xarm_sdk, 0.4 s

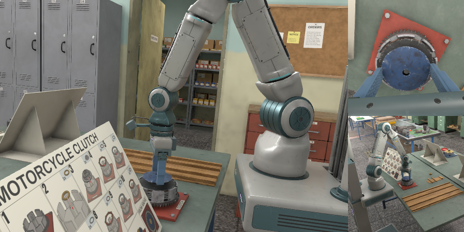R 406 35 92, 1 -1 -100, 33 -94 1, 84. Base. Camera 271 859 415, 12 -98 -17, -99 -13 8
arm.set_servo_cartesian([405.5, 35.1, 92.1, 179.5, -0.2, 19.3])
arm.set_gripper_position(653)
base.move(0.0, 0.0, 0.0)

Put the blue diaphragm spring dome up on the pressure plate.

arm.set_servo_cartesian([406.1, 34.9, 88.0, 179.4, -0.2, 19.2])
arm.set_gripper_position(576)
